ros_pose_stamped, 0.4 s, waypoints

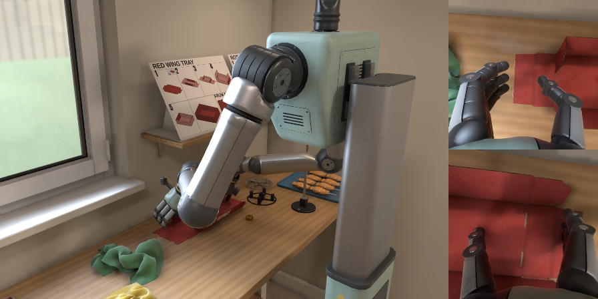R 586 -156 21, 51 6 -86, 24 -97 7, 126, tips 0 -78 144, 23 73 147, 0 74 146, -23 78 145. L 547 130 76, 50 5 -87, 5 -100 -3, 50, tips 0 35 145, 23 -33 147, 0 -33 146, -23 -33 147. Base. Camera -466 955 757, 64 -71 -31, -74 -67 0
right_pose: {position: {x: 0.5855, y: -0.1560, z: 0.0209}, orientation: {x: 0.956, y: 0.123, z: 0.266, w: 0.001}}
right_gripper: {position: 0.1261}
right_thumb: {thumb_x: 0.0000, thumb_y: -0.0781, thumb_z: 0.1442}
right_index: {index_x: 0.0230, index_y: 0.0730, index_z: 0.1471}
right_middle: {middle_x: 0.0000, middle_y: 0.0741, middle_z: 0.1463}
right_ring: {ring_x: -0.0230, ring_y: 0.0776, ring_z: 0.1452}
left_pose: {position: {x: 0.5474, y: 0.1303, z: 0.0764}, orientation: {x: -0.966, y: -0.023, z: -0.258, w: 0.020}}
left_gripper: {position: 0.0497}
left_thumb: {thumb_x: 0.0000, thumb_y: 0.0347, thumb_z: 0.1452}
left_index: {index_x: 0.0230, index_y: -0.0325, index_z: 0.1467}
left_middle: {middle_x: 0.0000, middle_y: -0.0328, middle_z: 0.1465}
left_ring: {ring_x: -0.0230, ring_y: -0.0328, ring_z: 0.1467}
base: {forward: 0.0000, left: 0.0000, turn_left: 0.000}

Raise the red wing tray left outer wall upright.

right_pose: {position: {x: 0.5785, y: -0.1557, z: -0.0040}, orientation: {x: 0.957, y: 0.133, z: 0.256, w: 0.017}}
right_thumb: {thumb_x: 0.0000, thumb_y: -0.0752, thumb_z: 0.1454}
right_index: {index_x: 0.0230, index_y: 0.0739, index_z: 0.1472}
right_middle: {middle_x: 0.0000, middle_y: 0.0736, middle_z: 0.1468}
right_ring: {ring_x: -0.0230, ring_y: 0.0724, ring_z: 0.1472}
left_pose: {position: {x: 0.5522, y: 0.1339, z: 0.0346}, orientation: {x: -0.964, y: -0.068, z: -0.256, w: 0.028}}
left_gripper: {position: 0.0493}
left_thumb: {thumb_x: 0.0000, thumb_y: 0.0342, thumb_z: 0.1448}
left_index: {index_x: 0.0230, index_y: -0.0328, index_z: 0.1468}
left_middle: {middle_x: 0.0000, middle_y: -0.0332, middle_z: 0.1462}
left_ring: {ring_x: -0.0230, ring_y: -0.0318, ring_z: 0.1468}
base: {forward: 0.0000, left: 0.0002, turn_left: 0.000}
